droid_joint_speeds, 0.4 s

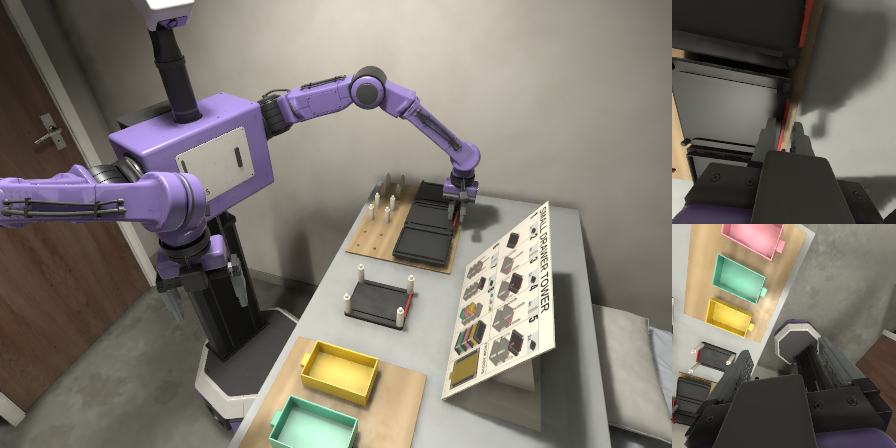R joints 145 52 47 104 87 106 -139, 474 -267 328, 0 0 -100, -58 -82 0, 94. L joints 115 28 -13 63 16 -57 93, 545 527 57, 0 0 -100, 95 33 0, 24. Torso joints 768. Base. Camera 941 -434 821, -55 57 -62, 75 65 -7

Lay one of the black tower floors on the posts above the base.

[-0.01, -0.01, 0.00, -0.01, 0.00, 0.00, 0.00, 0.00, -0.04, 0.00, 0.01, -0.04, 0.01, -0.02, 0.01, 1.00, 0.000, 0.000, 0.000, 0.000]
